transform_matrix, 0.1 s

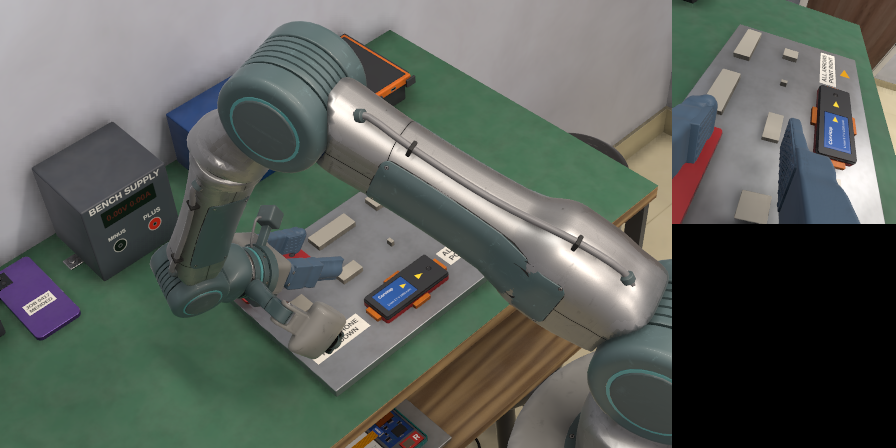R 548 -95 67, -12 -81 -58, -99 16 -1, 58. Camera -180 618 1173, 50 -50 -71, -77 -64 -9
matrix: -0.102 -0.987 -0.123 0.548 -0.568 0.159 -0.807 -0.095 0.817 -0.012 -0.577 0.067; gripper: 0.058

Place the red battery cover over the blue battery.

matrix: -0.070 -0.988 -0.134 0.588 -0.563 0.151 -0.813 -0.075 0.824 0.019 -0.567 0.066
